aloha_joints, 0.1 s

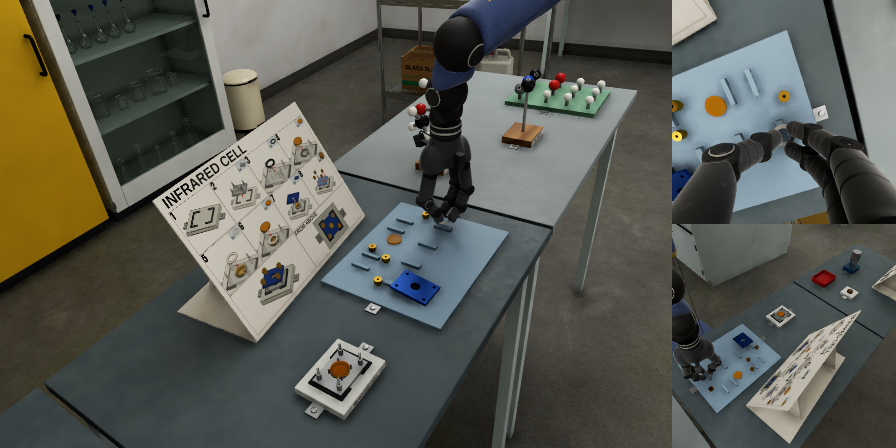R joints 113 28 -127 98 -62 16 -84, 813 -179 44, 0 0 -100, -49 -87 0, 3, tips 0 -14 178, 15 12 179, -15 12 179. Torso joints 622. Camera 491 718 684, 46 -69 -57, -86 -49 -10
[1.978, 0.496, -2.212, 1.704, -1.088, 0.288, -1.466, 0.02, 0.000, -0.014, 0.178, 0.015, 0.012, 0.179, -0.015, 0.012, 0.179, 0.622]

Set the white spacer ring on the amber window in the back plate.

[1.994, 0.499, -2.205, 1.706, -1.103, 0.303, -1.468, 0.00, 0.000, -0.007, 0.175, 0.015, 0.007, 0.177, -0.015, 0.007, 0.177, 0.622]
